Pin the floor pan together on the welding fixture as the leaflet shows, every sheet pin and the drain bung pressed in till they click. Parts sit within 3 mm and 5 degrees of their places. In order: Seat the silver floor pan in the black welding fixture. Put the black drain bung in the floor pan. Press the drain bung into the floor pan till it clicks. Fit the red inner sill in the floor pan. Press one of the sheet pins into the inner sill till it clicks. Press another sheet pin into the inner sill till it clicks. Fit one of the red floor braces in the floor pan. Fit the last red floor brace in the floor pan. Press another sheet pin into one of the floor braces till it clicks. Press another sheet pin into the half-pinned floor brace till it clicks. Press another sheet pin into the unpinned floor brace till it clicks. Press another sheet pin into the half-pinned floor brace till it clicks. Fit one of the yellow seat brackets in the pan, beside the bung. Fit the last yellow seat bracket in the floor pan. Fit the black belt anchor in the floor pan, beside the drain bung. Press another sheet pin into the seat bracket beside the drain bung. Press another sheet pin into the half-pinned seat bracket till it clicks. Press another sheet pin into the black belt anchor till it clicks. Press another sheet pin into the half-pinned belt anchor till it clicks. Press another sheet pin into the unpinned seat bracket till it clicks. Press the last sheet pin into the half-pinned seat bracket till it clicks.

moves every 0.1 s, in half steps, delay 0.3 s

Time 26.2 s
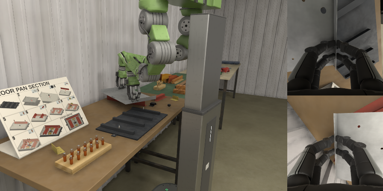C515 R455599678490598516555519418000t518496646i518506646m482506646r482496645e528536624 L487597586512598482553478418000t518506645i518496645m482496645r482507646e510542524

B444501571
B443501573
B445500571
B449500566
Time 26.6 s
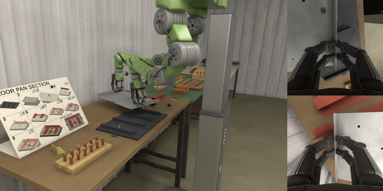C515 R450598641487598514570520431000t518496646i518506646m482506646r482496645e532536601 L500597557515598485568479430000t518506645i518496645m482496645r482507646e537542499

B455501558
B463501547
B473501534
Li500537472m500536474r500457462 B485501520
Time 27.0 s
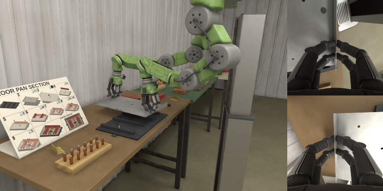C515 R451598608484598512581520445000t518496646i518506646m482506646r482496645e537535586 L515597534518598489580479444000t518506645i518496645m482496645r482507646e558542487

hold
hold
hold
hold
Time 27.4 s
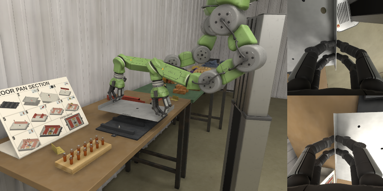C515 R455597588483598510587520454000t518496646i518506646m482506646r482496645e542535576 L527596521518598491586479453000t518506645i518496645m482496645r482507646e574542479

hold
hold
hold
hold
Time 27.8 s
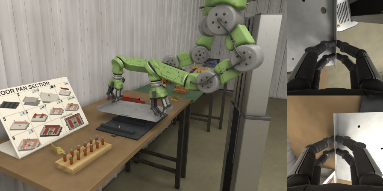C515 R453599589484598510587519454000t518496646i518506646m482506646r482496645e542536576 L525597522519598490586478453000t518506645i518495645m482496645r482507645e574542479

hold
R496510500501500498500 L496508500
R493522497 L494520499501500498500e494502504
R497530497 L497530497
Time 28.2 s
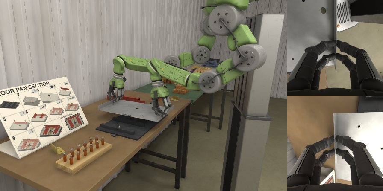C515 R455598588483598510587520454000t518496646i518506646m482506646r482496645e542536576 L527596522519598490586479453000t518506645i518495645m482496645r482507645e574542479

R503532497t500531477i500459469m500459466 L502534496
R505520498 L505520498
L504502500
hold
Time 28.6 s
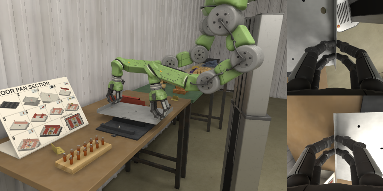C515 R453603588484598510587518455000t518496646i518506646m482506646r482496645e540536576 L525601522520598491586478453000t518506645i518495645m482496645r482507645e573544480

hold
hold
hold
L501496498
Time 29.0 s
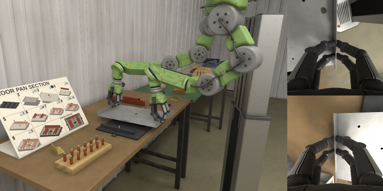C515 R453606588484598510587519455000t518496646i518506646m482506646r482496645e540537576 L525604522520598491586478453000t518506645i518495645m482496645r482507645e574545480

R502492496501502503500 L503496497
L503496497r500456461
hold
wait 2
R507500499 L506506496
